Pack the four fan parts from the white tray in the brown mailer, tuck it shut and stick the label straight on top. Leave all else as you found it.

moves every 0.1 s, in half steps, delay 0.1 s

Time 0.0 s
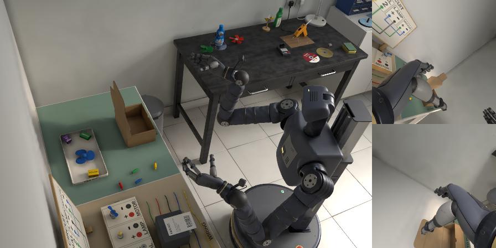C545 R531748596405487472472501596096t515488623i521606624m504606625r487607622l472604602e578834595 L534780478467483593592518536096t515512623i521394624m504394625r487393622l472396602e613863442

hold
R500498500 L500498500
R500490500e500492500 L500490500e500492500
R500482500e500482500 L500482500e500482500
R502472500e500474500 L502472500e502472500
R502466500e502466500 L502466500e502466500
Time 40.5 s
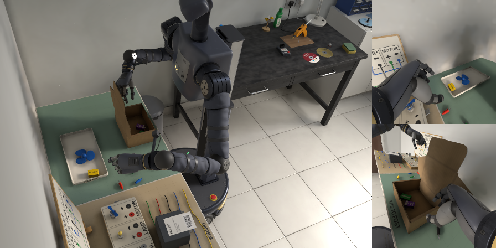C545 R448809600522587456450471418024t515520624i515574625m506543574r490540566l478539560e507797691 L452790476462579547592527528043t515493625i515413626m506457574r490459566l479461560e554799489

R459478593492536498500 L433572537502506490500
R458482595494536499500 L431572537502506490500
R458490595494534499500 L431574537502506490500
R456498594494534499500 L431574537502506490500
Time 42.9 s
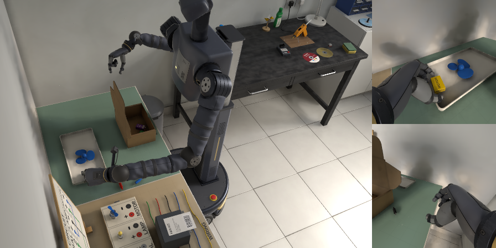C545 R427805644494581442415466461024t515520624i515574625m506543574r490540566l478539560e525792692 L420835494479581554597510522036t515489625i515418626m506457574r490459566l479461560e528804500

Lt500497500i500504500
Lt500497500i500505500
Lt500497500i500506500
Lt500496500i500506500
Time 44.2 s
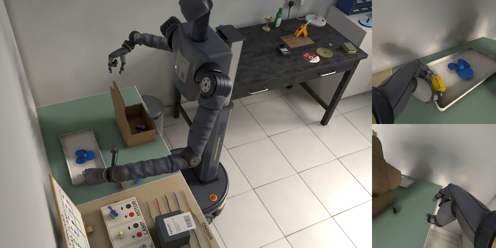C545 R427805644494581442415466461024t515520624i515574625m506543574r490540566l478539560e525792692 L420835494479581554597510522025t515483624i515428625m507457569r491460562l479460556e528804500

L504472499e502502500
L516458500m500500497r499500497l500500498
L536450503500502500500
L565450502500504500500m500500497r500499498l500499498
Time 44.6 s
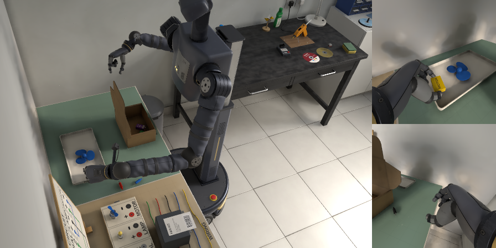C545 R426805644494581442415466461024t515520624i515574625m506543574r490540566l478539560e525793692 L424827494479582554597510522025t515483624i515429625m507457566r490460559l479460553e531804499

L588456503502506500500
L599462506502508500500
L602466513502508500500t502485497m500499499r500499499l500499499
L603470525502508500500
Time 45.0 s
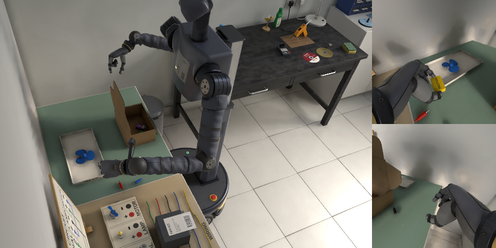C545 R427805644494581442415466461024t515520624i515574625m506543574r490540566l478539560e525793692 L444819495481581555598511518025t515483624i515429625m507456564r490459557l478459552e549805496

L600474537504510501500
L596476546504510499500m500499499r499499499e584496518
L589480557504512499500
L575486574506512499500
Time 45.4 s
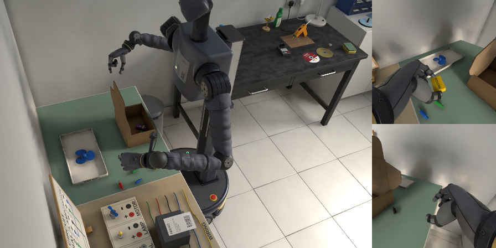C545 R427805644494581442415466461024t515520624i515574625m506543574r490540566l478539560e525792692 L464813505485580558599511511026t516483624i515428625m507455563r490458556l478459551e567804500

L561492587506512499500
L551494595505512497500
L542496599505512497500
L523496600504512499500e515512541
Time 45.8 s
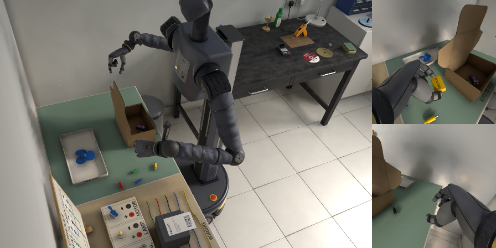C545 R427805644494581442415466461024t515520624i515574625m506543574r490540566l478539560e525792692 L476812524491579561600509503026t516483624i515428625m507455562r490457556l478459551e578804507

L500498601502508500500e492520543
L477498603498506500500e467528543
L460498604e449532547
L454498602498502501500e439534555
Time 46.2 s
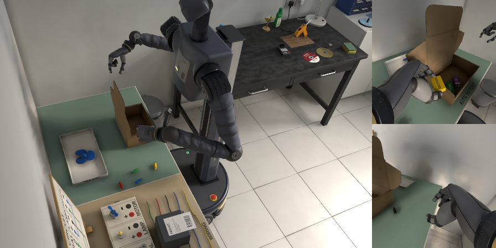C545 R427805644494582442415466461024t515520624i515574625m506543574r490540566l478539560e525792692 L473811546494579561600509499026t516483624i515428625m507455562r490457556l478459551e573809517

L454498602496500501500e440530561
L454498604496500501500e437522540
L454498602496502501500e435512507
L456500596e431506487
